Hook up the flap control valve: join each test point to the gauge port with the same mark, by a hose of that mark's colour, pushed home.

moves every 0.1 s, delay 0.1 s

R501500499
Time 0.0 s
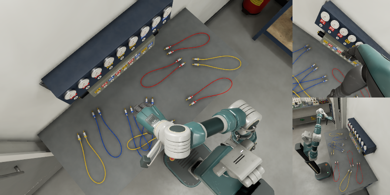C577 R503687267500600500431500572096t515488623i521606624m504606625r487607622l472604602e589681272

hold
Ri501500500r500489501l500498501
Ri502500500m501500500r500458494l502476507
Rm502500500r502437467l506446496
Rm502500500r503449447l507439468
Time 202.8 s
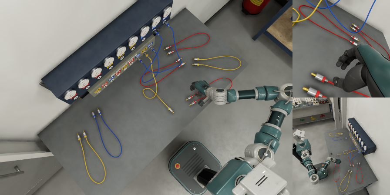C577 R579812329489599498448496586025t515527625i524566625m507567626r490540566l478539559e680749309

R499513493e498504501
hold
hold
R500499498
hold
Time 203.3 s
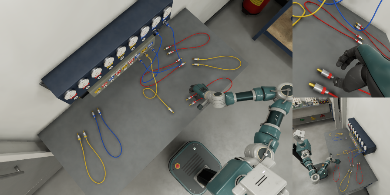C577 R579817327489599498448496585025t515527625i524566625m507567626r490540566l478539559e679750310

R496503498t500497500i500503500m500502500
R491510496
R488516495501500500500
R490519496
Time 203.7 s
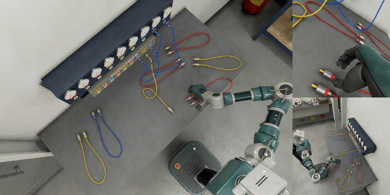C577 R577819326489599498448496585029t515525625i524569625m507569626r490540566l478539559e677750311

R494518497
R498516498
R500513498
R500511499
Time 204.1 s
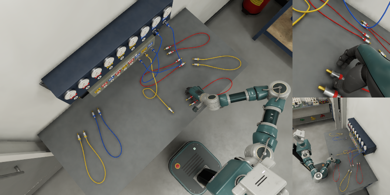C577 R574826325489599498448496585030t515524625i524569625m507569626r490540566l478539559e672753313

R500508499
R500508499
Rt501500500
hold
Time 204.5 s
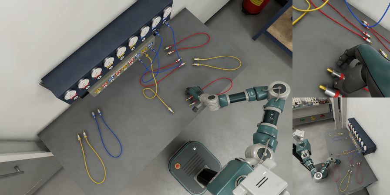C577 R574827325489599498448496585030t514524624i524569625m507569625r490540566l478539559e671753314

hold
Rt501502500i500498500m500497500
Rt501504500i500495500m500495500
Rm500495500
Ri500495500m500495500
Ri500495500m500495500
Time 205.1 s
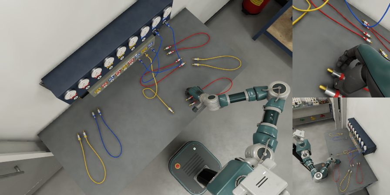C577 R574827325489599498447496585026t514524624i524565625m507565625r490540566l478539559e671753314

Rt501504500i500495500m500495500
Rt501500500i500495500m500495500
Ri500495500m500495500
Ri500495500m500495500
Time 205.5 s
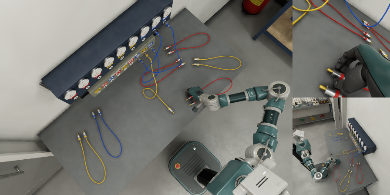C577 R574827325489599498447496585020t514525624i524560625m507559625r490540566l478539559e671753314

Ri500495500m500495500
Ri500494500m500495500
Rt501502500i500499499m499500500
Rt502513498i499495498m499496498r500500499l501500499
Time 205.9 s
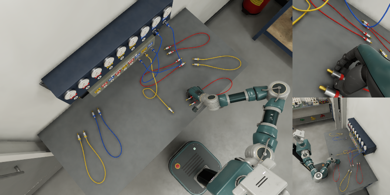C577 R574827325489599498447496585015t514523624i524554626m507553625r490540566l478539559e671753314

Rt503524494i498491496m499492496r500500497l501500497
R501506499t504530491i497488495m499488494
R500500500r500500497l501501497
R500492501501501500500t504529490i496487494m499487493r500500497l501501497
